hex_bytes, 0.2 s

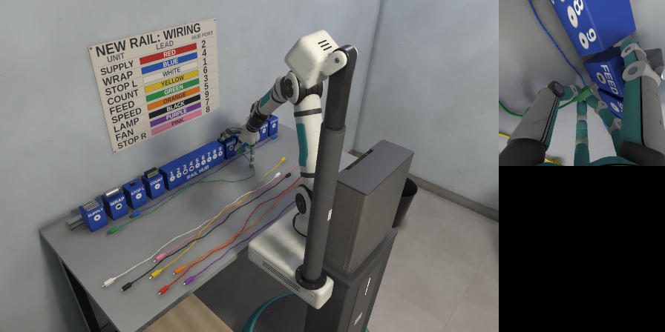R -37 904 1433, -35 90 26, 58 -1 81, 14, tips 0 -16 147, 90 -29 145, 9 12 147, -8 11 146, -90 -30 144. Base. Camera 969, 0 57 82, 100 -1 0

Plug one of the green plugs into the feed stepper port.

81C80984C800800800EF58007F38068417F27D88008008008008008007C47F27D9800800800
